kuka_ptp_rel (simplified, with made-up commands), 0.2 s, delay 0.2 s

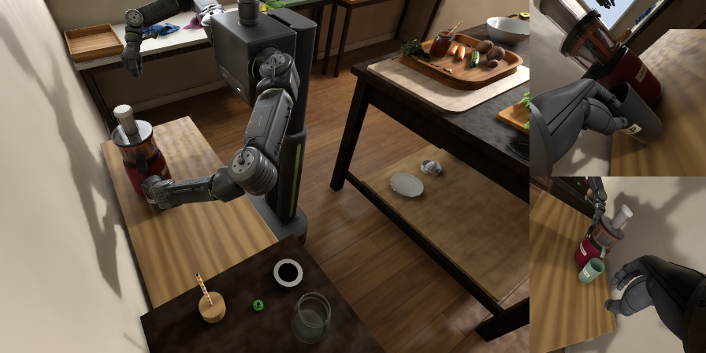R joints 71 106 -80 113 132 -54 -64, 370 -400 310, 9 12 -99, 57 81 15, 24, tips 12 21 105, 20 58 105, 5 58 105, -8 33 56, -18 33 50. L joints 67 48 -101 90 140 -27 -85, 486 98 121, 7 -31 -95, -17 93 -32, 0, tips 12 -31 104, 20 -42 105, 3 -43 105, -9 -36 47, -18 -35 43. Torso joints 774. Base. Camera 501 835 887, -35 -58 -73, -86 51 0

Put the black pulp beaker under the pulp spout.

R: PTP_REL {A1 0.00, A2 -0.05, A3 -0.02, A4 -0.08, A5 0.02, A6 -0.02, A7 -0.04}
R: GRIP(24.5)
L: PTP_REL {A1 -0.10, A2 -0.11, A3 0.07, A4 0.02, A5 -0.24, A6 0.09, A7 0.21}
L: SET_thumb({thumb_x -1.5, thumb_y -0.4, thumb_z -0.1})
